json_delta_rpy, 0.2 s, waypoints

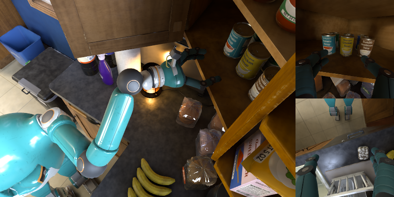R 370 34 174, 0 0 -100, 0 100 0, 126, tips 0 -75 146, 12 74 147, -12 74 147. L 410 671 566, 41 91 -7, 91 -41 2, 82, tips 0 50 145, 12 -49 147, -12 -49 147. Camera 584 276 1025, -39 35 -85, 66 75 1

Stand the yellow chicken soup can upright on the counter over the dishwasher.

{"right": {"position": {"x": 0.1, "y": 0.2, "z": 0.0}}, "left": {"position": {"x": 22.9, "y": 31.3, "z": 6.6}, "rotation": {"roll": 3.5, "pitch": -0.7, "yaw": 2.0}, "thumb": {"thumb_x": 0.0, "thumb_y": -0.1, "thumb_z": 0.2}, "index": {"index_x": 0.0, "index_y": -0.4, "index_z": 0.0}, "middle": {"middle_x": 0.0, "middle_y": -0.4, "middle_z": 0.0}}}
